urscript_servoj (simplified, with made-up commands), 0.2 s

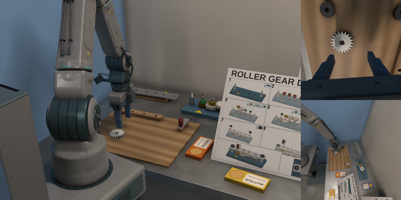R joints -30 29 -9 129 10 23 87, 412 148 68, 0 0 -100, 96 27 0, 68. Torso joints 595. Base. Camera -538 -693 765, 72 54 -44, 58 -81 -5
servoj([-0.5318, 0.5014, -0.1513, 2.2565, 0.1805, 0.3952, 1.5252])
rq_move(97)
set_torso([0.595])
set_base([0.000, 0.000, 0.0000])

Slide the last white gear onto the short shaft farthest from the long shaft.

servoj([-0.5802, 0.5196, -0.1357, 2.2952, 0.1946, 0.3382, 1.5541])
set_base([0.000, 0.000, -0.0002])
